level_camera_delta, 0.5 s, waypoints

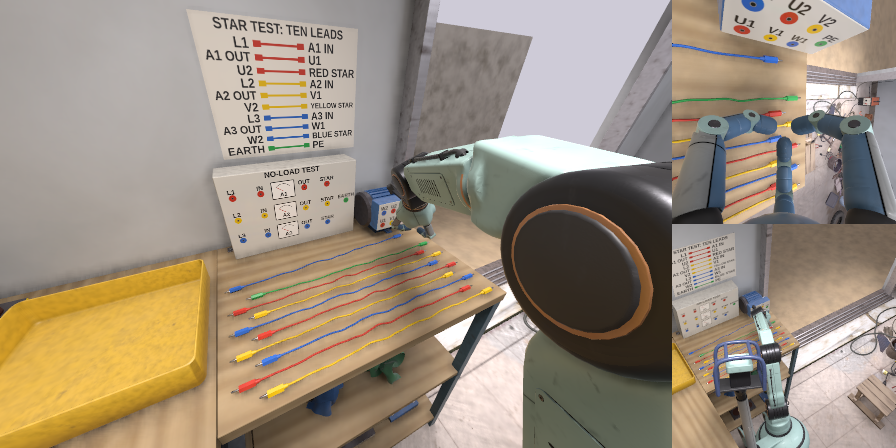R 234 344 566, 30 79 53, 95 -30 -9, 19, tips 0 -17 133, 15 9 133, -15 9 133. Base. Head -24 30. Camera 1307, 0 51 86, 100 0 0

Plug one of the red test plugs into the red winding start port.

R519557505501569499501t500500500i500500500m500500500 B500500500 E500500
